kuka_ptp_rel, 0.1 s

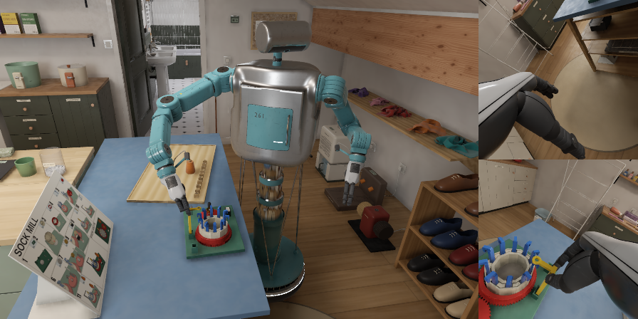R joints 77 32 -89 59 110 -42 -17, 598 -153 140, -17 25 -95, 81 59 1, 3, tips 17 34 124, 17 59 125, 7 45 62. L joints -45 14 34 144 39 -73 -4, 192 366 89, -14 -3 -99, -99 -5 14, 96, tips 15 12 123, 21 -106 124, 4 -106 125. Torso joints 391. Base. Camera 1375 311 794, -84 -30 -45, -34 94 1

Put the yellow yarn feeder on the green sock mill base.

R: PTP_REL {A1 -0.34, A2 -0.07, A3 0.16, A4 -0.30, A5 0.08, A6 0.08, A7 -0.42}
R: GRIP(0.0)
